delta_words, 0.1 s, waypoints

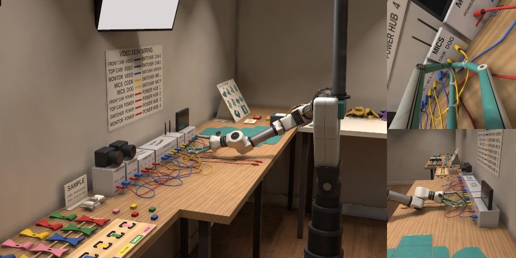R -34 678 2522, -91 24 34, 22 97 -8, 0, tips 0 -5 199, 4 5 195, -4 6 194. Base. Camera 717, 0 22 98, 100 0 0

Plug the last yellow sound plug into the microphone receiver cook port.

R left 9 down 2 away 4 tipaway 0 open 20t500518493i478485488m520485490 B500500500
